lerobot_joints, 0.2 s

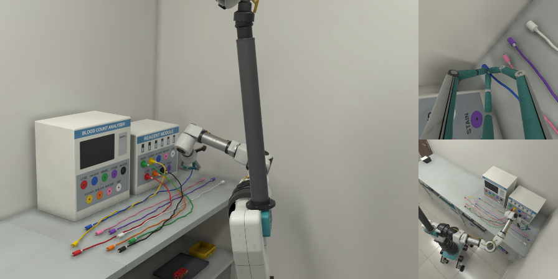R joints 73 96 -51 80 -141 86 71, 415 -910 980, 0 -80 -60, 1 60 -80, 4, tips 0 -8 199, 8 4 199, -8 4 200. Torso joints 222. Base. Camera -2 1280 1660, 15 -96 -23, -98 -17 6
{"j1.pos": 72.9, "j2.pos": 95.9, "j3.pos": -50.9, "j4.pos": 79.9, "j5.pos": -140.7, "j6.pos": 86.1, "j7.pos": 71.5, "grip.pos": 3, "thumb_x.pos": 0.0, "thumb_y.pos": -8.0, "thumb_z.pos": 198.7, "index_x.pos": 7.8, "index_y.pos": 4.1, "index_z.pos": 199.3, "middle_x.pos": -8.0, "middle_y.pos": 4.2, "middle_z.pos": 199.5, "t1.pos": 222.0, "forward.pos": 0.0, "left.pos": 0.0, "turn_left.pos": 0.0}

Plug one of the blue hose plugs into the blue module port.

{"j1.pos": 76.5, "j2.pos": 103.5, "j3.pos": -54.7, "j4.pos": 88.5, "j5.pos": -132.7, "j6.pos": 78.6, "j7.pos": 64.8, "grip.pos": 0, "thumb_x.pos": 0.0, "thumb_y.pos": 2.5, "thumb_z.pos": 195.0, "index_x.pos": -6.4, "index_y.pos": -3.6, "index_z.pos": 193.2, "middle_x.pos": 6.8, "middle_y.pos": -3.6, "middle_z.pos": 193.4, "t1.pos": 221.4, "forward.pos": -0.1, "left.pos": 0.1, "turn_left.pos": 0.0}
